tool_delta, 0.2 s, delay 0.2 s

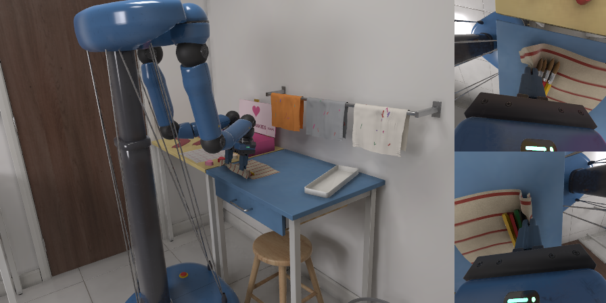R 33 596 1696, -16 98 -9, -84 -18 -51, 2. L -37 595 1812, -16 98 -11, 84 20 51, 2. Base. Camera 1431, -2 29 96, 100 7 0

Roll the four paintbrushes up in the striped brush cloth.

R500489497493500499501 L501511496507500500501 B500500500
